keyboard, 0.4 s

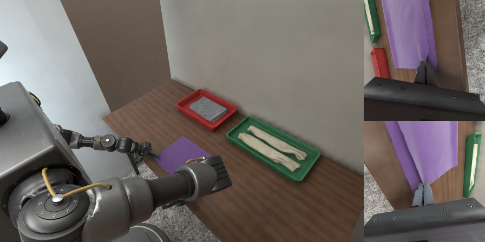R -22 915 460, 52 71 48, 52 -71 48, 2. L -233 914 688, 69 70 16, -69 71 -15, 2. Base. Camera 1755, -6 68 73, 100 9 0

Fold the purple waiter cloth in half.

R> z10 L> z10
